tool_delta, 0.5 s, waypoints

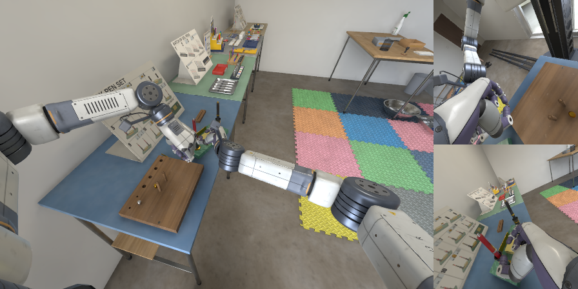R -59 459 535, -77 44 46, 51 0 86, 15, tips 17 25 106, 17 68 108, 7 43 74, -10 40 66, -22 39 59. L -108 441 394, 6 100 7, -80 1 59, 1, tips 17 -34 106, 19 -56 109, 7 -44 67, -10 -42 59, -22 -40 54. Head 12 44. Camera 1347, 0 69 72, 100 0 0

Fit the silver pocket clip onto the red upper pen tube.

R502501503500500500501t500499500i500500500m500500500r500500500l501500500 L488510491499524463499t500498499i500503498m500500500r500501500l500501501
